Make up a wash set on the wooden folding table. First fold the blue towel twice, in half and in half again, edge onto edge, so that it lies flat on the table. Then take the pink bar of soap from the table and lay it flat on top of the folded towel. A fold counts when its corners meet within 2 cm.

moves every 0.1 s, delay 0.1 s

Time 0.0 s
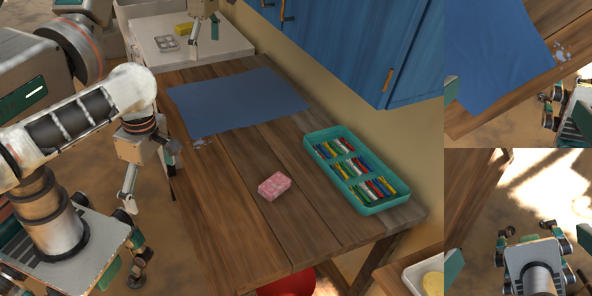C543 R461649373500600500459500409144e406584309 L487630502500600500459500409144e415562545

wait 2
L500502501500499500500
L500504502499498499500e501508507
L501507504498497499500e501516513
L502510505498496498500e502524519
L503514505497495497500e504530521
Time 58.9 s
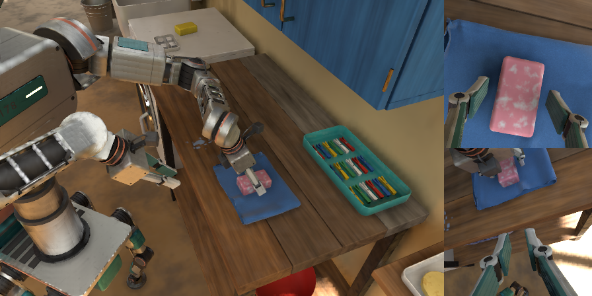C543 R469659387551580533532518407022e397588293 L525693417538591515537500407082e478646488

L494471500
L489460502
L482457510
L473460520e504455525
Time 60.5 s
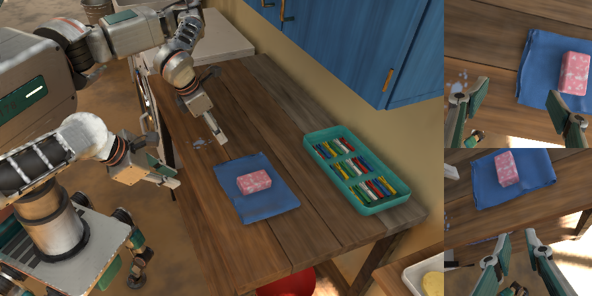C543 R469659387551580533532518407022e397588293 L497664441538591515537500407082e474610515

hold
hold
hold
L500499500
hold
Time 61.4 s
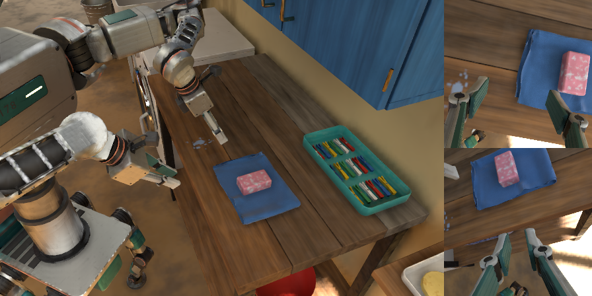C543 R469659387551580533532518407022e397588293 L497664441538591515537500407082e474609515

hold
hold
hold
hold
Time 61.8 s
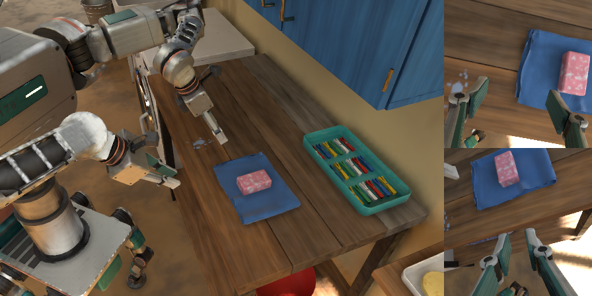C543 R469659387551580533532518407022e397588293 L497664441538591515537500407082e474609515

done
